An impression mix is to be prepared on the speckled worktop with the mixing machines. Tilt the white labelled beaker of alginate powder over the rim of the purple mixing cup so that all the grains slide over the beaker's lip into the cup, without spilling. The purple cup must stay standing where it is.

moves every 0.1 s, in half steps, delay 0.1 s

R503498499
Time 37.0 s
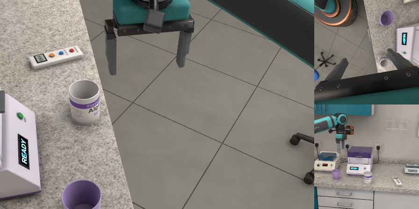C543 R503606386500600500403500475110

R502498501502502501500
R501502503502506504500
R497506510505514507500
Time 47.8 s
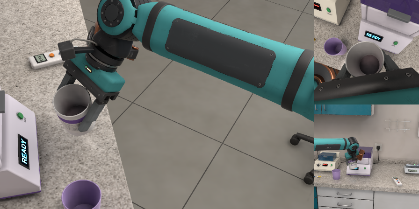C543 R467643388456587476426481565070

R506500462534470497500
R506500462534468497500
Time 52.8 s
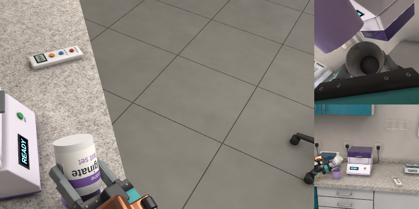C543 R472640360435473571435473429070

R507468483528500512500
R507476488520500509500
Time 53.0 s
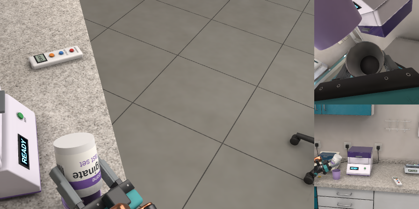C543 R472637359436464568435478427070

R507484492513500505500
hold
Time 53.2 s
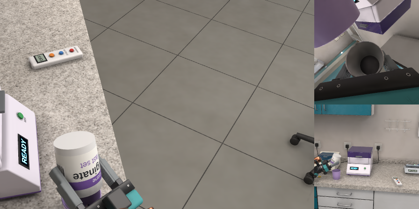C543 R473636358437460566436480426070

hold
hold
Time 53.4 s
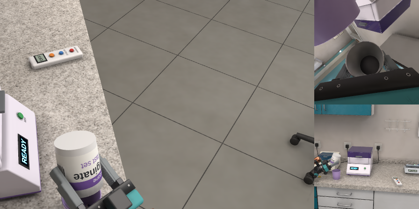C543 R473636358437459565436481426070

R502498501496500500500
R502500501490500497500
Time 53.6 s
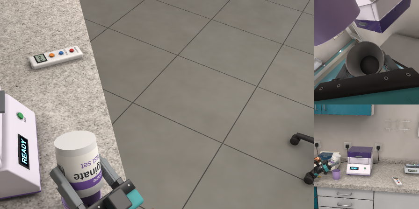C543 R473636358437459566436480426070

R502502501481502493500
R502504501471504490500
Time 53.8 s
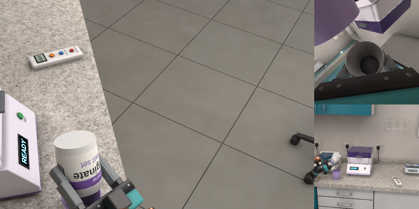C543 R473636358436463568435478427070

R502506501463506488500
R502506501457508487500
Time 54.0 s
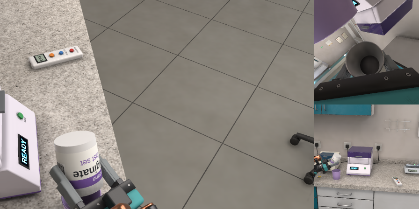C543 R473637359437472572433473431070

R503506502457512487500
R505502503457514487500
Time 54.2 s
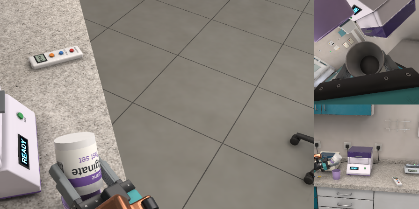C543 R473638359438484577430466437070

R506502506459518488500
R506500510458520489500
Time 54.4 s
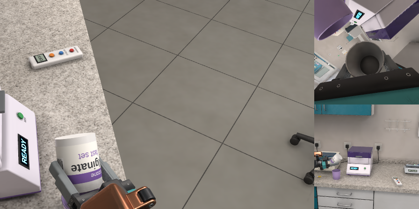C543 R473638360442497581426462445070

R506500513458522492500
R505502515459524495500
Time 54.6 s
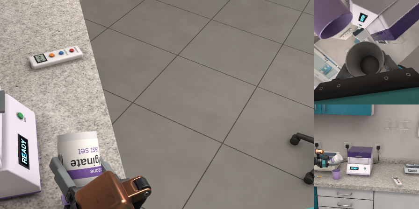C543 R473638361447509584421457455070

R506502517459524495500
R506502522461526496500
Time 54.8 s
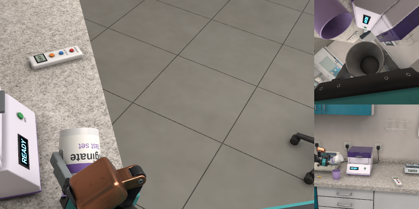C543 R474639362453520586418454466070

R507500525460524498500
R506500526459524499500
